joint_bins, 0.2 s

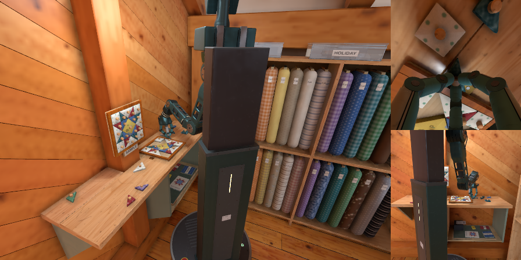R joints -23 17 96 18 -84 145, 466 185 30, -3 -12 -99, -50 -86 11, 8, tips 0 -12 151, 11 6 151, -11 6 151. Torso joints 682. Base. Camera -746 324 635, 87 -25 -42, -27 -96 1

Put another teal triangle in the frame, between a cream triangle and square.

127 129 141 128 118 135 0 128 128 128 128 128 128 128 128 128 128 128 128 128
